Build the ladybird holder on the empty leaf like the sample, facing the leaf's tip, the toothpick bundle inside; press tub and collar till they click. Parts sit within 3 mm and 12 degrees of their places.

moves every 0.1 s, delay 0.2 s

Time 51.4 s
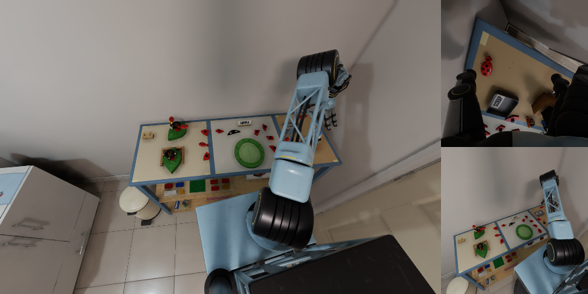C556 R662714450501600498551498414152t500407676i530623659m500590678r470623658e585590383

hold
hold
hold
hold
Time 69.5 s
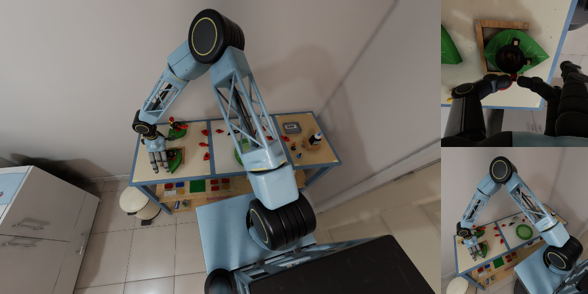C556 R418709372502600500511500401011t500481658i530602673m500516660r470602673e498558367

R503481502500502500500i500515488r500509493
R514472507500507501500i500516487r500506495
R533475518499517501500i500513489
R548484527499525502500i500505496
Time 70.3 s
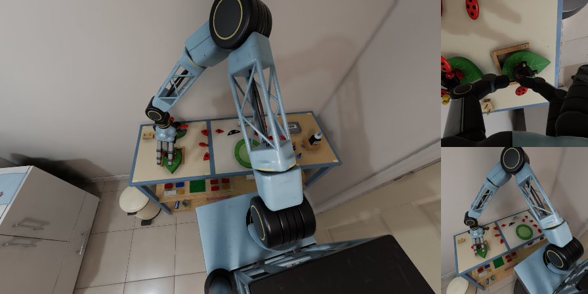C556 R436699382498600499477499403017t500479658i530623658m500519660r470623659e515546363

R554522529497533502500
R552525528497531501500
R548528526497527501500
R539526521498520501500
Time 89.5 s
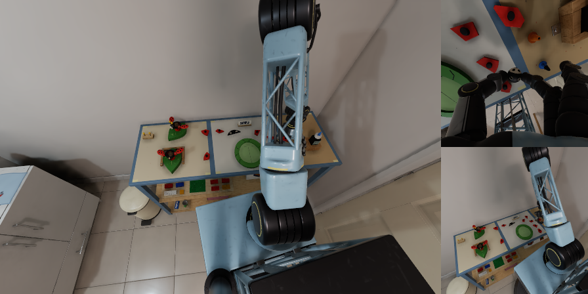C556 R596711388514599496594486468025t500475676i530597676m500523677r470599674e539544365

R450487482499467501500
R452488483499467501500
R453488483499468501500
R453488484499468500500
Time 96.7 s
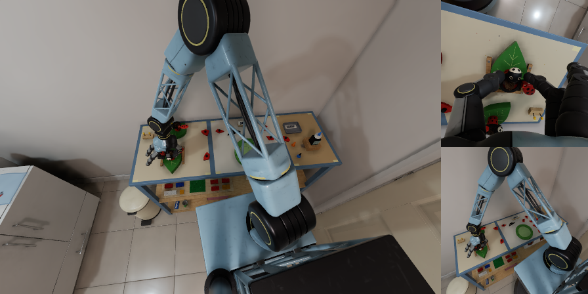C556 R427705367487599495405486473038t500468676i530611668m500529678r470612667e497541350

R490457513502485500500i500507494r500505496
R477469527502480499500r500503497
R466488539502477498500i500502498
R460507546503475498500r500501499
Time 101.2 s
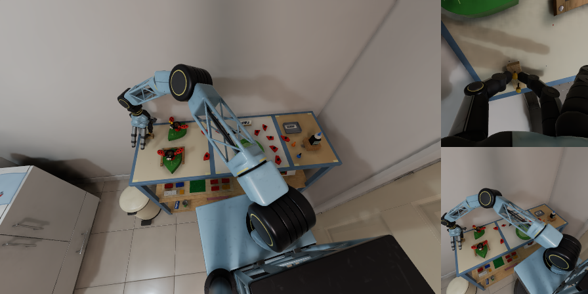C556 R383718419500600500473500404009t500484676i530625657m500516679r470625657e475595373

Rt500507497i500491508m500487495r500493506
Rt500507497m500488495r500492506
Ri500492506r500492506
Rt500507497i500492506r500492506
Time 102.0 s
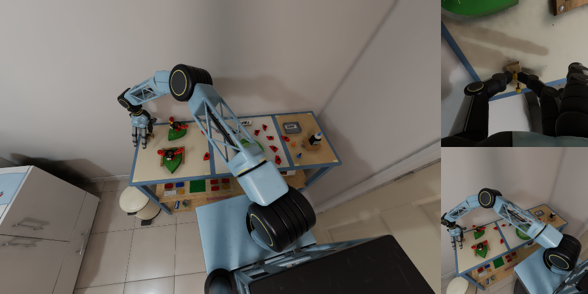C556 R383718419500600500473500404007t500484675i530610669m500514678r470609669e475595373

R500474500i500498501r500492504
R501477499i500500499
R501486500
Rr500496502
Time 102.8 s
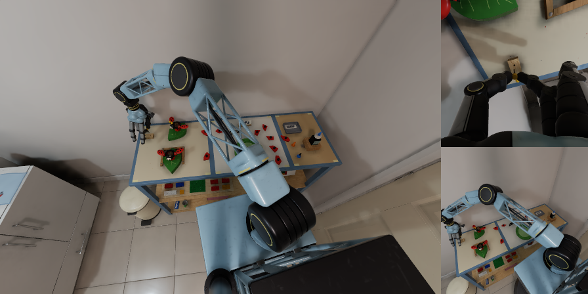C556 R383708419500600500473500404006t500484675i530602674m500514678r470595676e477588372

R521475473500496500500
R528473465499493499500
R532473459499490498500e529455491
R535474457499489498500
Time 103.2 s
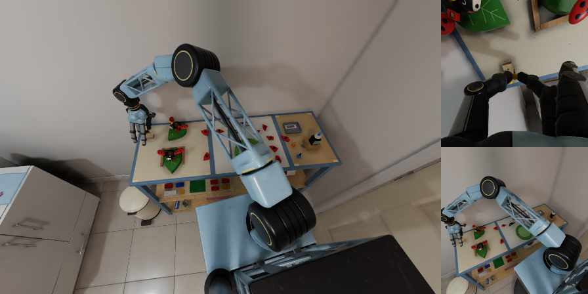C556 R389700410500600500477500403006t500484675i530602674m500514678r470595677e482578370

R536478455498488498500
R536483453497488498500
R538489452497489497500
R538494452498489498500
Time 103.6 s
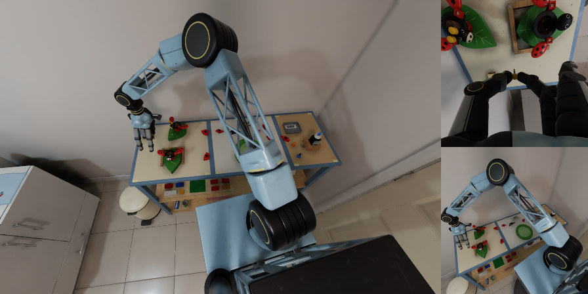C556 R404691392502600500493500400006t500484675i530602674m500514678r470595677e494559366

R535498455498490498500
R531502460498492498500
R522507472
R513511483
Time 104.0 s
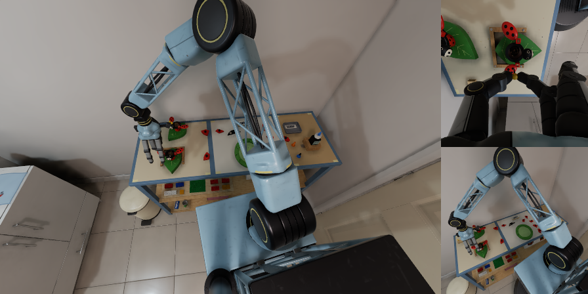C556 R419689373504600499508498400006t500484675i530602674m500514678r470595677e503546359

R505508493
R501503498
hold
hold
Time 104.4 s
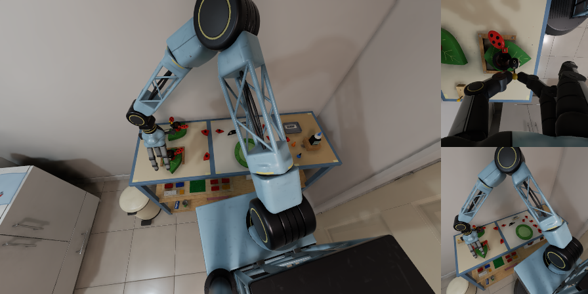C556 R424692366505600498510497401006t500484675i530602674m500514678r470595677e504543356

hold
R500500500500499500500
hold
hold
R500501500
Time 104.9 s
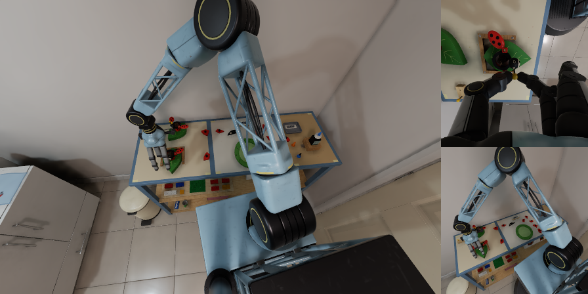C556 R424692366505600498511497401006t500484675i530602674m500514678r470595677e504544357

R500503501499500500500
R500505501
R500506501
R500505500
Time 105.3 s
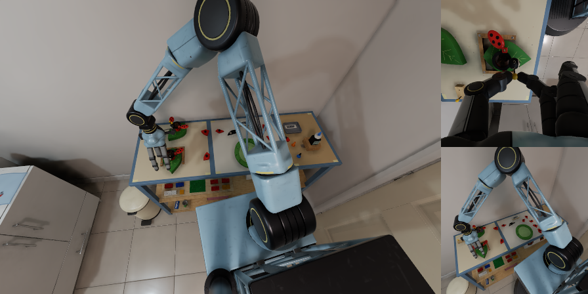C556 R424693367505600497511496401006t500484675i530602674m500514678r470595677e504544357

R500505499
R501505500
R501505500
R500505500
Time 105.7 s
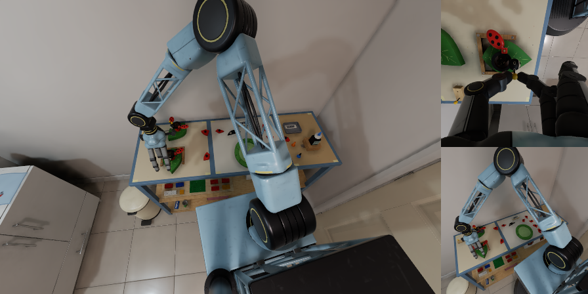C556 R424695366505600497511496401006t500484675i530602674m500514678r470595677e503546358

R500506500
R500504500
hold
hold
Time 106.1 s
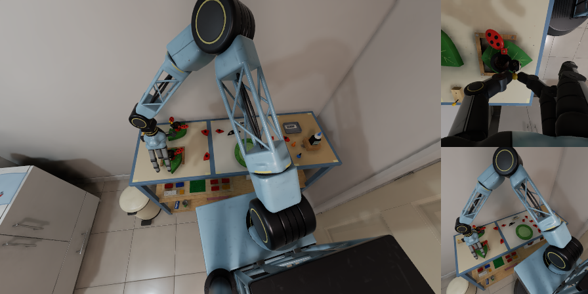C556 R424697366506600497511496401006t500485675i530602674m500514678r470595677e502547359

hold
Rt500505498i500505497m500491497
Rt500502499i500502499m500497499
Rt500499500i500501500m500501500
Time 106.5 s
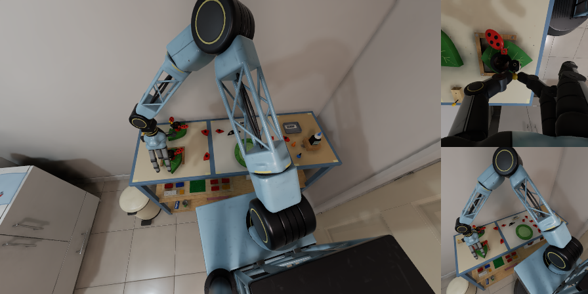C556 R424697366505600497511496401006t500485675i530602674m500514678r470595677e502547359

Ri500499500
Rt500499500m500501500
Rt500499500i500498501
Rt500496500i500501500m500503500r500506497
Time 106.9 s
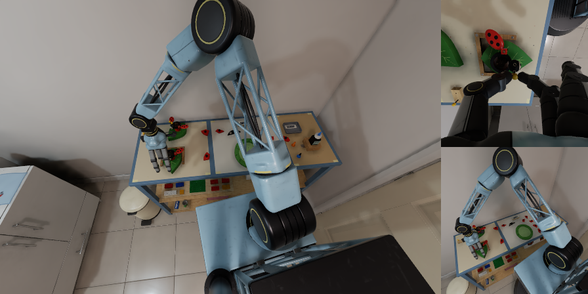C556 R424697366505600497511496401010t500483675i530601674m500516678r470595677e502547359

Rt500493500i500508495m500506500r500514493
R500496500t500494500i500514491m500505500r500517491
R500484500i500517487m500503500r500519487
R497474504500501500500r500516488
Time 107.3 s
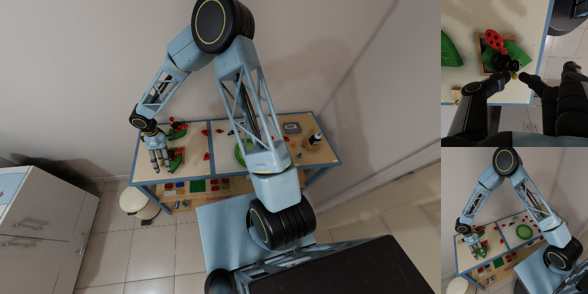C556 R424697366505600497511496401018t500479676i530605672m500520678r470603672e502547359

R485473516500502501500i500509493r500510492
R472481528500502501500i500505496r500508494
R463497538501502501500i500505496
R459510541501503501500i500505496r500503497
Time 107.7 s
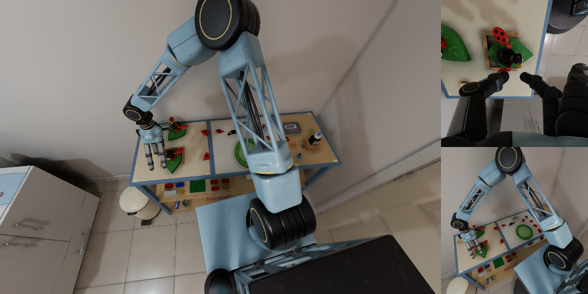C556 R420688371504600497509497401022t500476676i530617664m500522678r470621660e504544358

R458518542501503501500i500505496
R458520542501503502500i500505496e473543519
R459522541502503502500i500504496e472544516
R460522541502503502500
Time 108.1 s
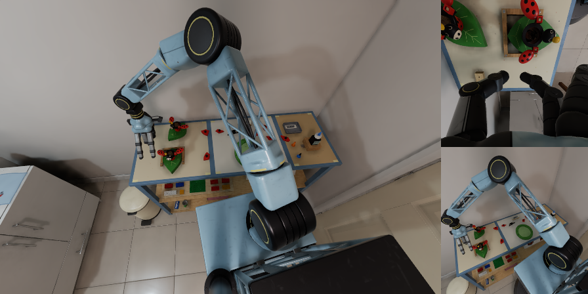C556 R403692388504600497506497400022t500476676i530621660m500522678r470624657e496557364

R459523542502503502500i500503497
R459523541502503502500
R463522537503502502500
R469521531i500504496
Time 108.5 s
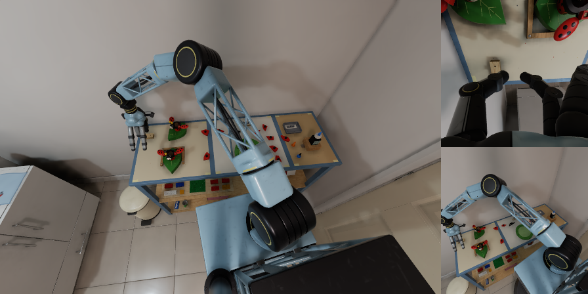C556 R386700405502600497501497400022t500476676i530622660m500522678r470624657e483577371

R479519521502501501500
R488516512
R495508505i500504496
hold
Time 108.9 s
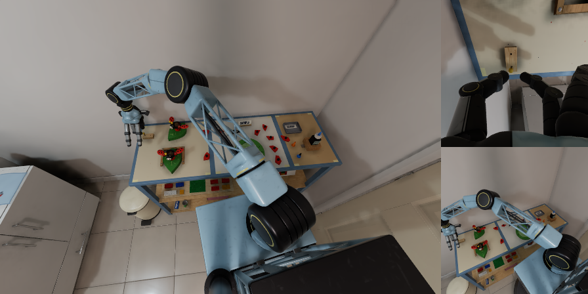C556 R375709417501600498499498400022t500476676i530622660m500522678r470624657e472595371

hold
hold
hold
R500500500
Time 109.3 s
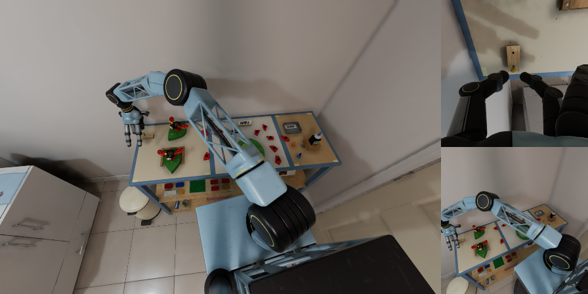C556 R374710418500600499499499400022t500476676i530622660m500522678r470624657e470598371

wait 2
R500509501
R501517502501499501500
R501520501
R501516500
R500509500
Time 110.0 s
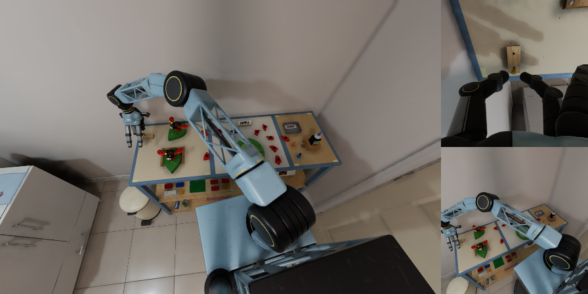C556 R374714418500600500499500400022t500476676i530622660m500522678r470624657e470600371

hold
hold
hold
R500500500
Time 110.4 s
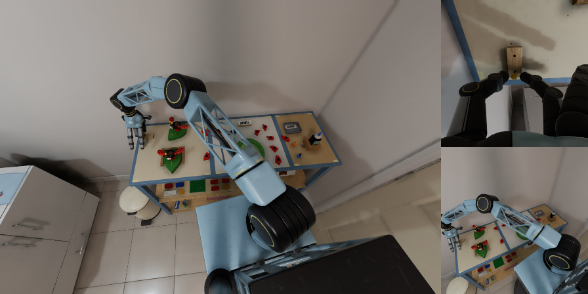C556 R374718418499600500500500400022t500476676i530622660m500522678r470624657e470602371

hold
R501500499
R502500499
hold
R501499500
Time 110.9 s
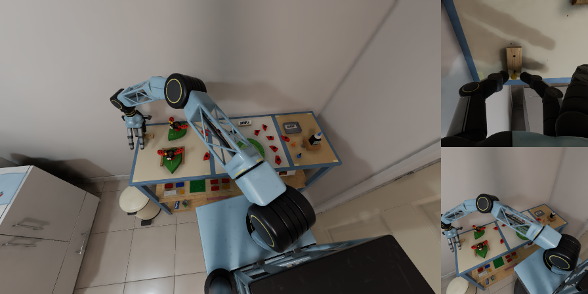C556 R374718418499600500500500400022t500476676i530622660m500522678r470624657e469602371

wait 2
Rt500501500i500503497m500498500
Rt500504500m500495500
Rm500495500
Rt500504500m500495500
Rt500504500m500495500
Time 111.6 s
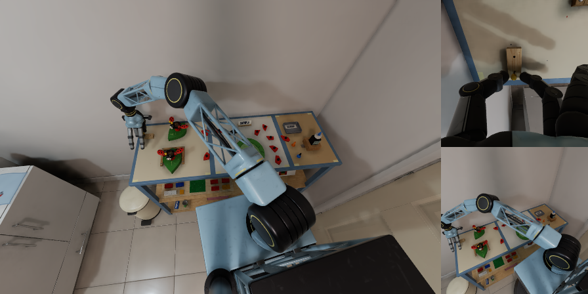C556 R374718418499600500500500400019t500477676i530621660m500520678r470624657e470602372

Rt500504500m500495500
Rt500504500m500495500
Rt500501500m500497499
Rt500503499i500502498m500493497r500497503
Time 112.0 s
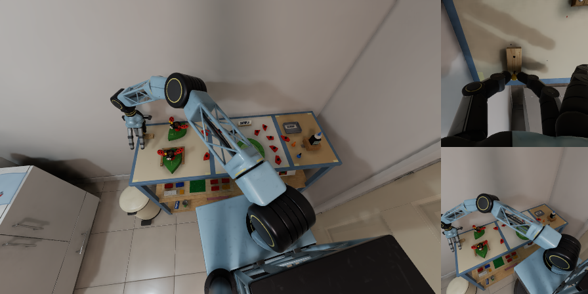C556 R374718418499600500500500400010t500481676i530621660m500515678r470624657e470602372

Rt500506497i500498502m500489494r500494505
Rt500507497i500494505m500488495r500493506
Rt500508497i500492506m500488495r500492506
Ri500492506r500492506
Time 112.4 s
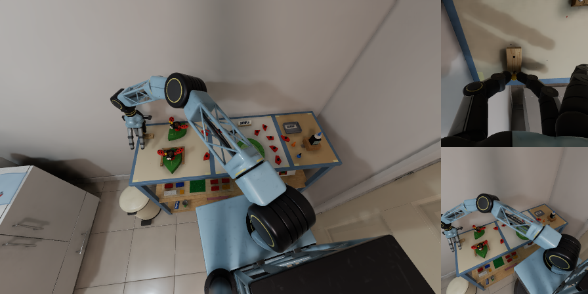C556 R374718418499600500500500400008t500482676i530620662m500513678r470622659e470602372

Ri500494505r500492506
Ri500494504r500492505
R501498500i500497502r500492505
R501488500r500492505
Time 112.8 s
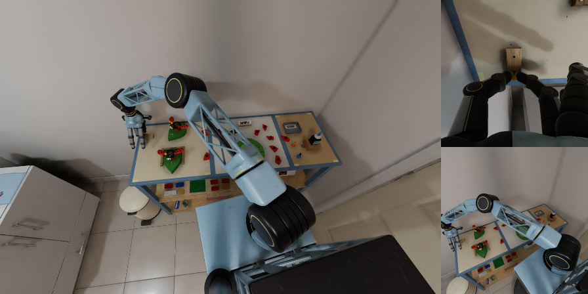C556 R374718418499600500500500400007t500483675i530611668m500513678r470613666e470602372

R500478500r500492505
R500474500r500492504
R500479500i500502498r500493504
R500487501
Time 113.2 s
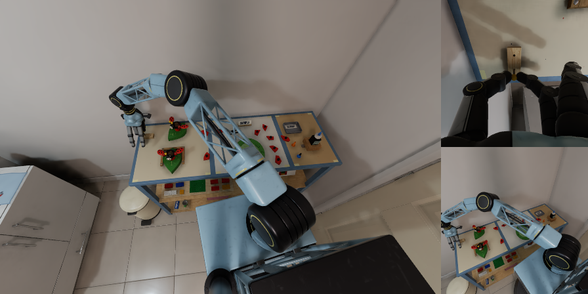C556 R374713418499600501500501400007t500483675i530606672m500513678r470603672e471599371

Rr500496502
hold
hold
R506490494
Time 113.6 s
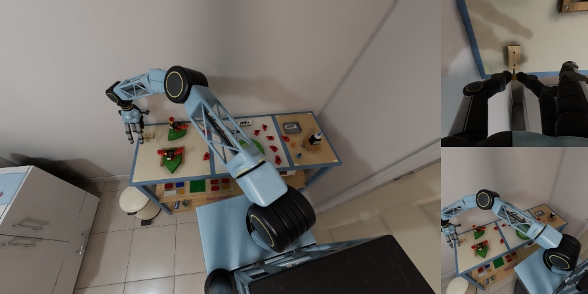C556 R374708418499600500500500400007t500483675i530602674m500513678r470597676e471595371

R513480487e516475503
R523469479500499500500e526460502
R531466473499498500500e531451498
R534463468499498500500e534446493
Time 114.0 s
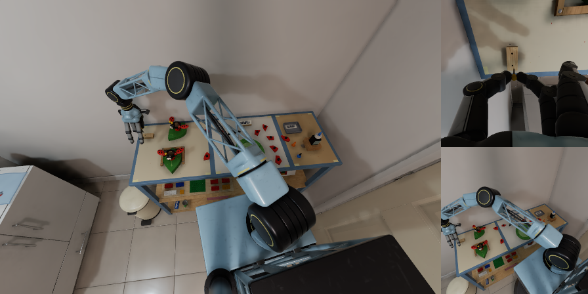C556 R377704416499600501500501400007t500483675i530602674m500513678r470595677e475590371

R536463465498498500500
R539467463498497499500
R542474462498497499500
R544483459499497500500
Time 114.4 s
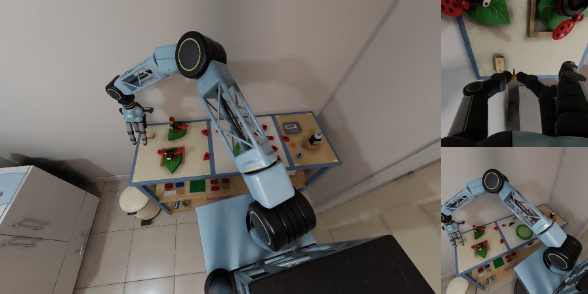C556 R390689403499600501503501400007t500483675i530602674m500513678r470595677e489568369

R545491458499497500500
R546502458498497499500
R544511458498497499500
R540516462
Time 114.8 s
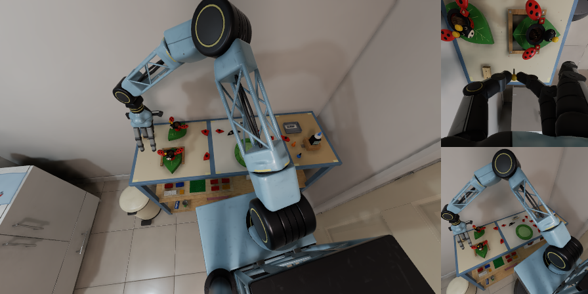C556 R408681386498600501507501400007t500483675i530602674m500513678r470595676e503549361

R535517466498498500500
R525517476
R515516487
R506509495
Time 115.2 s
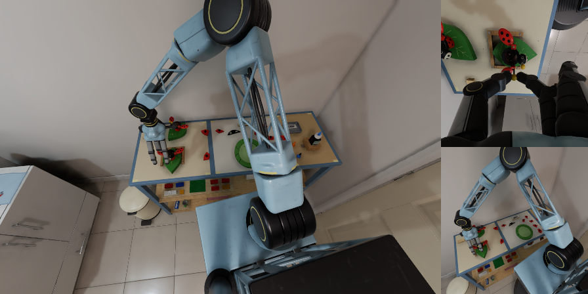C556 R423686372499600500510500400007t500483675i530602674m500513678r470595676e510540356

hold
R500500500
hold
hold
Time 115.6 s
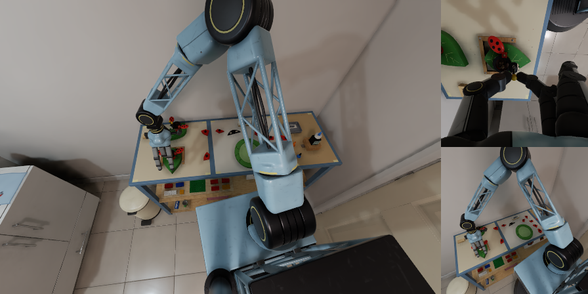C556 R429691366499600498511498401007t500483675i530602674m500513678r470595676e511540356

hold
hold
hold
R501501500500500501500
R503503500500500503500
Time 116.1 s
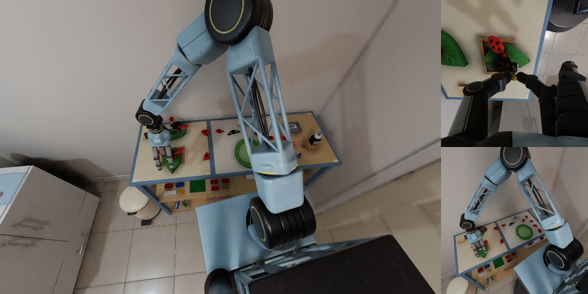C556 R429691366499600498511498401007t500483675i530602674m500513678r470595676e510540356

R504504500500500504500
R502505501500500503500
R500505500500500502500
R500506500
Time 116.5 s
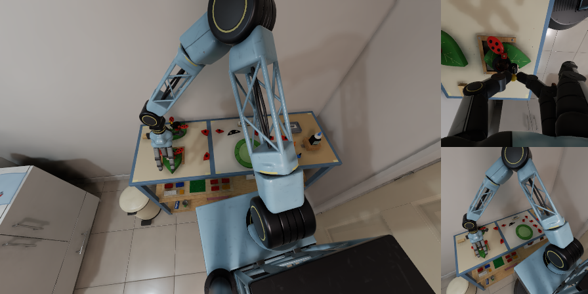C556 R430693366495600498511499401007t500483675i530602674m500513678r470595676e512540356

R501506500
R500506500
R500505499
R500505500
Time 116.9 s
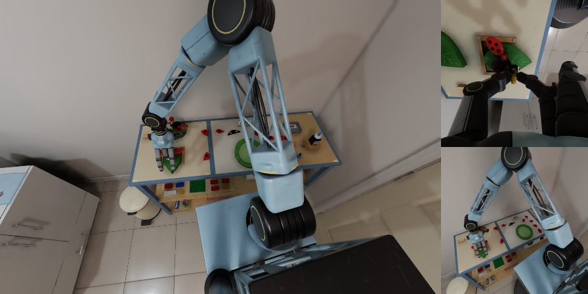C556 R430695367494600498511499401007t500483675i530602674m500513678r470595676e512541357

R501504500
hold
R500501500
R500500500
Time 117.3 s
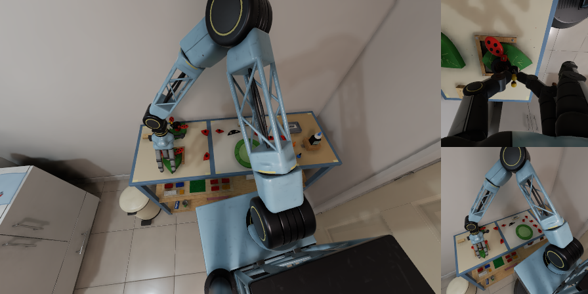C556 R430697366494600498511499401007t500483675i530602674m500513678r470595676e511542358

hold
hold
hold
Rt500505498i500504498m500493497
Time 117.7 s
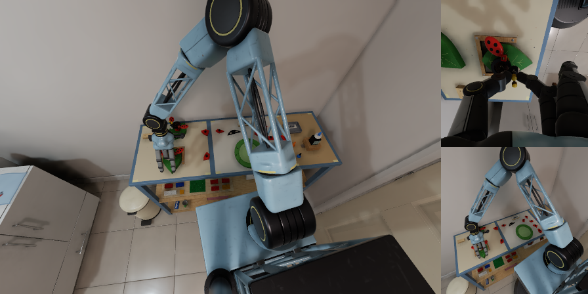C556 R430697367494600498511499401007t500483675i530602674m500513678r470595676e511542358

R500499500t500501500i500501499m500498500
Rt500499500i500501500m500501500
Ri500499501
Rt500499500i500496503m500500499
